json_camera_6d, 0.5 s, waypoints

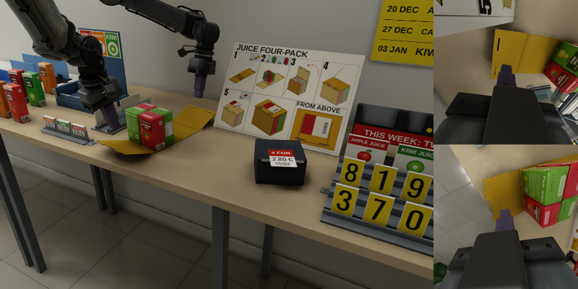R -282 -56 867, 15 77 62, 61 -56 56, 0. L -64 -177 1117, -15 95 29, -60 15 -79, 0. Base. Camera 458, 1 -89 -46
{"right": {"position": [-0.282, -0.056, 0.867], "rotation": [-0.776, -0.294, 0.558, 0.613, -0.561, 0.557], "gripper": 0.000}, "left": {"position": [-0.064, -0.177, 1.117], "rotation": [0.789, 0.289, -0.542, -0.596, 0.150, -0.789], "gripper": 0.000}, "base": [0.000, 0.000, 0.000]}

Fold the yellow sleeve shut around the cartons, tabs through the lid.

{"right": {"position": [-0.312, 0.000, 0.857], "rotation": [-0.717, -0.321, 0.619, 0.627, -0.686, 0.370], "gripper": 0.001}, "left": {"position": [-0.040, -0.156, 1.164], "rotation": [0.788, 0.294, -0.540, -0.578, 0.054, -0.814], "gripper": 0.000}, "base": [0.000, 0.000, 0.000]}
